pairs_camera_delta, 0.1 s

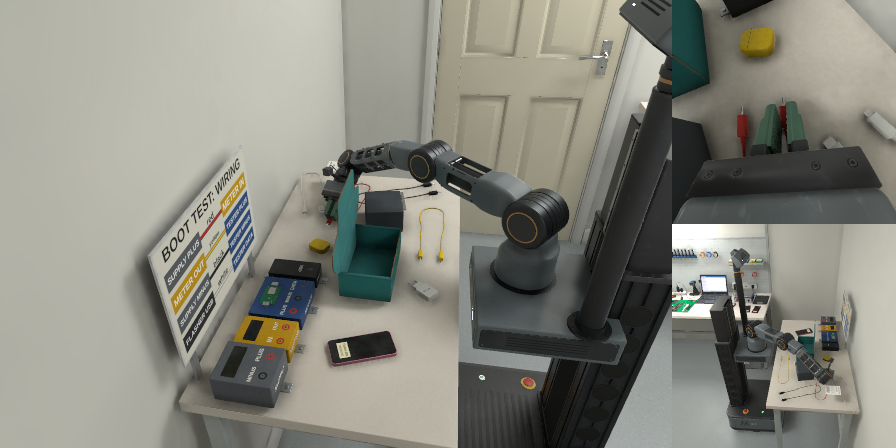R -14 -30 1533, -35 88 -34, -90 -21 39, 11. Base. Camera 1682, -4 -83 -56

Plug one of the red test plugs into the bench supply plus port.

position x=-1 y=-14 z=-12 rotation rx=+0.3 ry=-0.4 rz=+0.5 grip=-11 | base forward=+0 left=+0 turn_left=+0.0
